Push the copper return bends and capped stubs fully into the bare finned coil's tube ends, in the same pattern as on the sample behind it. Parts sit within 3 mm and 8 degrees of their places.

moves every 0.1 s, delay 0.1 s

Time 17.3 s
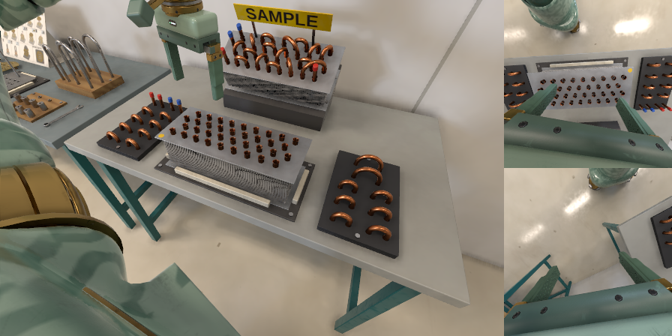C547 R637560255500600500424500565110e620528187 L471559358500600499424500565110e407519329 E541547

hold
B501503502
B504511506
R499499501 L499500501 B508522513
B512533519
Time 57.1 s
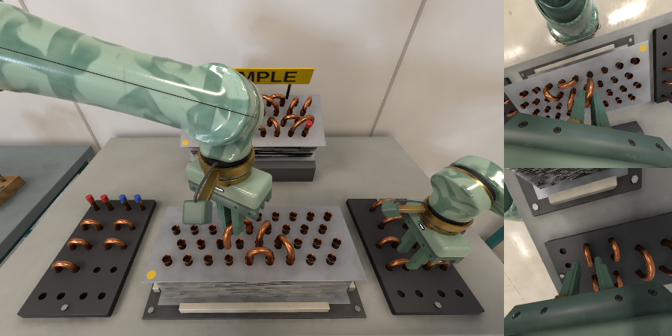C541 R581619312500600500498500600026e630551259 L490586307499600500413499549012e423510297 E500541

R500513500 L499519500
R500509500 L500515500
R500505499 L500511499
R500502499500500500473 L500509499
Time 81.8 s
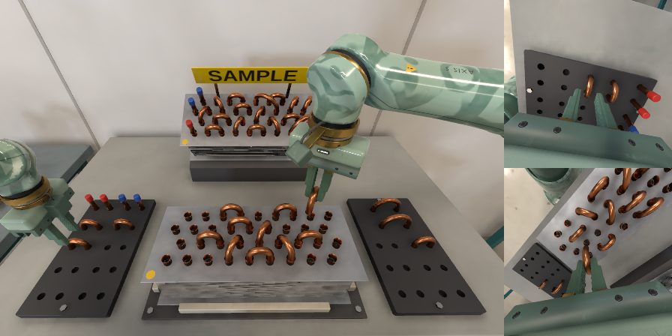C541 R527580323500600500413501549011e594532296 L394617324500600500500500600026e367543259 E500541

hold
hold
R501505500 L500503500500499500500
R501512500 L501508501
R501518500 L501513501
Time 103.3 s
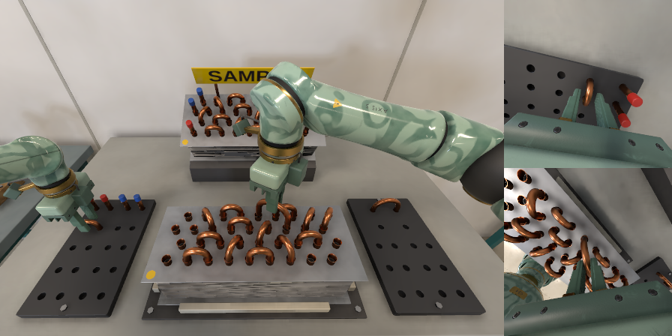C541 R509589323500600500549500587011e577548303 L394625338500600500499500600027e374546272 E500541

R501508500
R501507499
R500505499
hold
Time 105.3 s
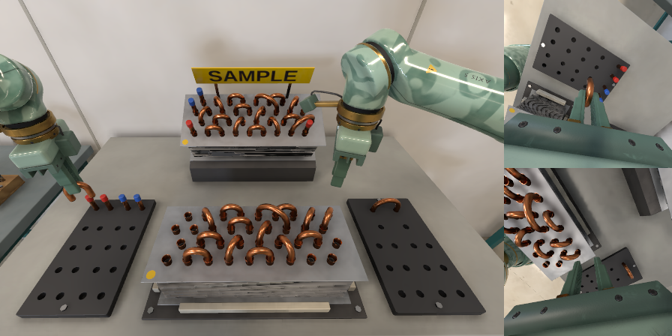C541 R546581336500600500529500596023e603539292 L410586333500600500466500594012e374528270 E500541

R550505518500491499500 L532483489500486499500
R547507516500492500500 L534485488500486499500
R544509515500492500500 L536488487499485500500
R540511514500493499500 L539490487499484500500
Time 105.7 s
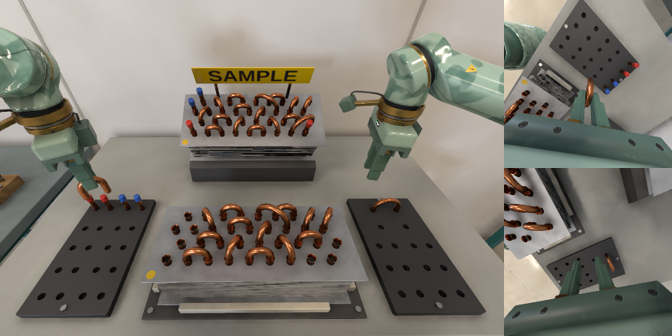C541 R567584344499600499516501599026e610539286 L425579328500600500446500584012e378521273 E500541

R536513513501494499500 L542492487500483499500
R532514512501494500500 L545493485500482499500e520479512
R529516509500494500500 L546495484500481500500e524477513
R525518508500494499500 L547497484500481500500e527480515
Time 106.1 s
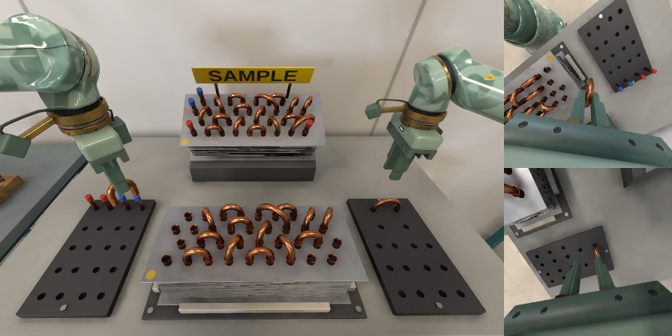C541 R581591349500600499507501600026e613541284 L444576322499600500425499567012e387512278 E500541

R521521507500495499500 L548500484500483499500e530482516
R517522506501496500500 L546502485500486499500e531484515
R514524504501497500500 L537507488500491499500e525491513
R511526503 L526511491
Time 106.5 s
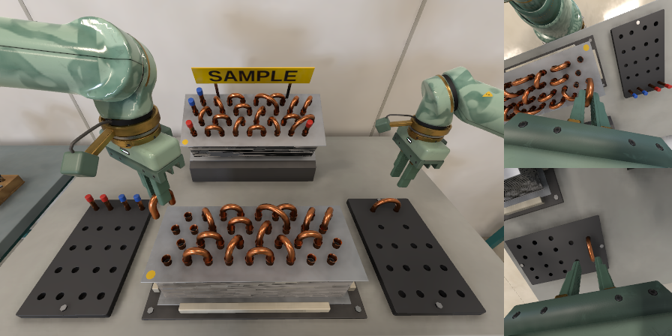C541 R589601352500600500500500600026e613545284 L462577316499600500413499550012e400505285 E500541

R505525502 L514510496
R502522501 L505508498500500499500
R501515500 L501505499
R501510499 L500503499
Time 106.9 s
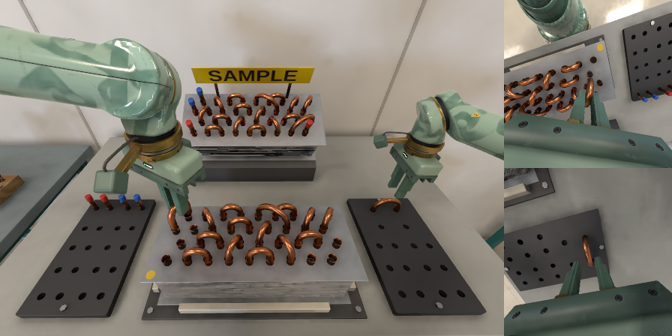C541 R591610353500600500500500600026e612550284 L466581314500600500413500549012e402507287 E500541

R500506499 L500501500
hold
R499500500
hold
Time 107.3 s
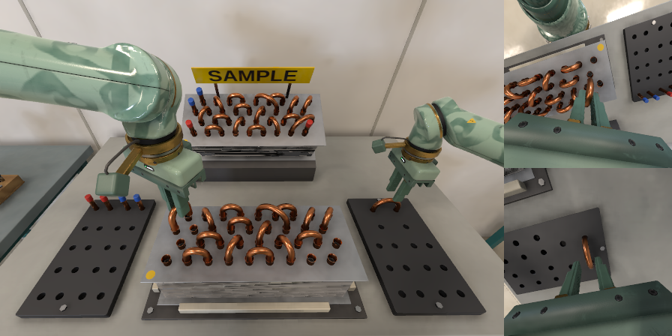C541 R591612353500600500500500600026e612551284 L466582315500600500413500549012e402507287 E500541

hold
hold
R501504499500499500500 L500506500
R501508499 L500512501
R500512500500499500500 L499518501
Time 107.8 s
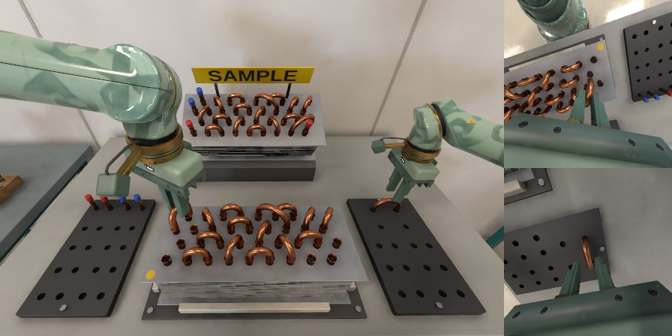C541 R591613353500600500500500600026e612552284 L466584315500600500413500549012e403509288 E500541

R500513500 L499520500
R500511499 L500518500
R500508499 L500515499
R500505499 L500512499
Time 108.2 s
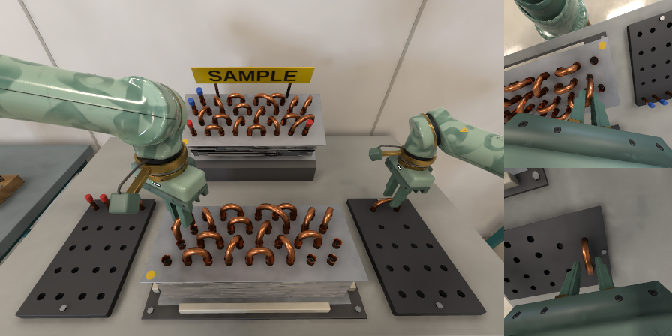C541 R591619353500600500499500600026e612554284 L466592315500600500413500549012e403513291 E500541

R500502500500500500474 L500510499
R500500500 L500508500
L500507500
L500506499
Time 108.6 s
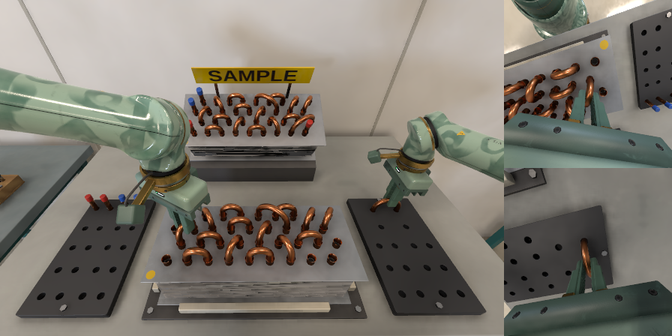C541 R591620353500600500499500600011e611554284 L466596315500600500413500549012e403515292 E500541

L500505499
L500503500
hold
hold
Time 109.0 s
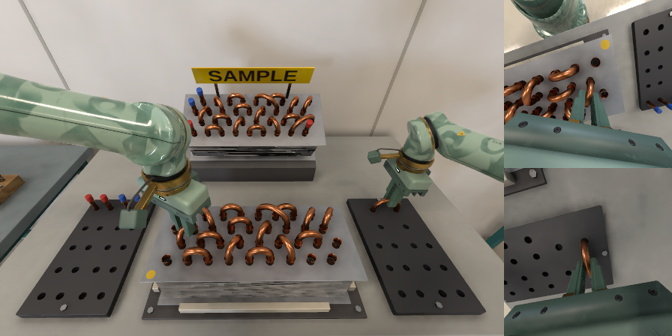C541 R591620353500600500499500600011e611554284 L466597315500600500413500549012e403516292 E500541

R500492500 L500501500500500500510
R500482500 L500499500500500500507
R499471500 L500492500
R498464498 L499482499
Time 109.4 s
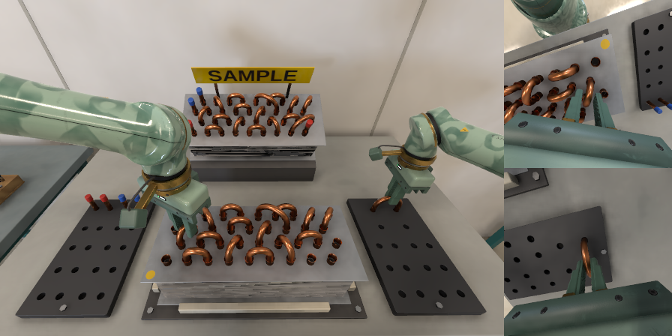C541 R591615353500600500499500600011e612551283 L466597315500600500413500549019e403515292 E500541

R496462497 L499473499
R495464496500499500500 L497468500
R493465494500496500500 L490471505500503500500
R490467492500495500500 L480479510500507500503
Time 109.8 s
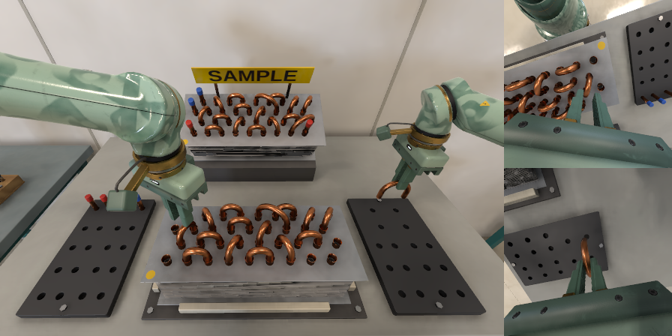C541 R589599352500600501497499600011e614543283 L465585316500600500413500550019e400509288 E500541

R487469490499494500500 L469487517500511500500
R485472489499494500500 L461493521500516500500
R483475487500494500500 L457498524500518500500
R482477485500494500500 L456500525500519501505
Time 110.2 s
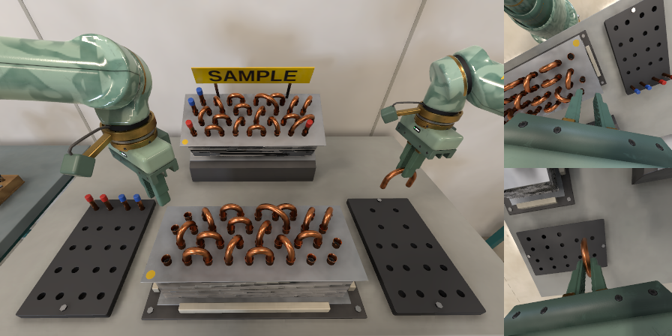C541 R584586347501600500489500599011e615537281 L451580323501600500424500566022e390514283 E500541

R480479483499494500500 L456502525500519501500
R478481482499493501500 L456503525500519501500
R474482480499493501500 L457506524501518500500
R472484478499493500500e499496500 L459507523501518500503
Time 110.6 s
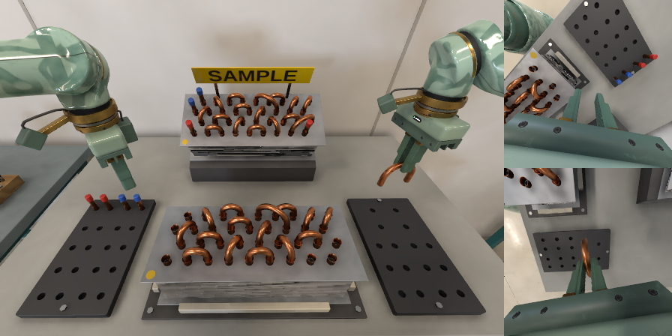C541 R575577340500600500479500598011e615533280 L432582334500600499446501584027e384522280 E500541

R470487476500492500500 L461509522501518501500
R468489474500491501500 L463511521501517501500
R465491473499491501500 L466513519501515501500
R463493471499491500500 L469515517500514501500
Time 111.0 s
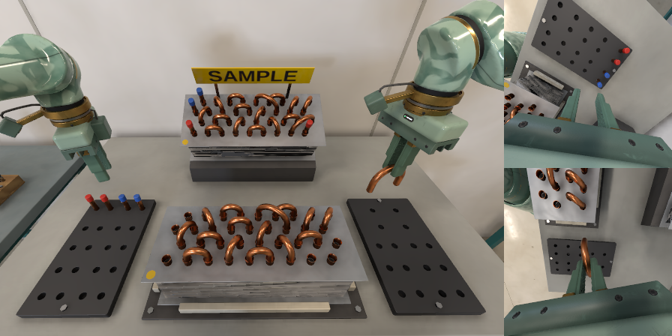C541 R561572329500600501467500594011e614532282 L415586344501600500469501595030e381529280 E500541

R461495470499491500500 L472518516501513500500
R460497468500491501500 L476520514501513500500
R459500468500491501500 L480522512501512501500e503510505
R461503468499492501500 L485523510501510501500
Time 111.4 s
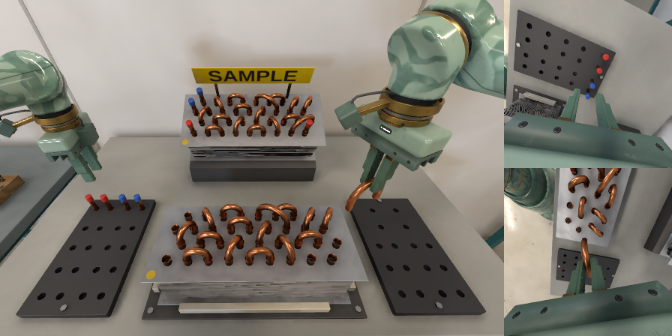C541 R545571316501600501454500589011e608531287 L403594350501600499489501599030e382535282 E500541

R469507475499495501500 L488525508501507500500
R478510482 L491527506501504500500
R488511490 L495527504
R495509496 L498524502
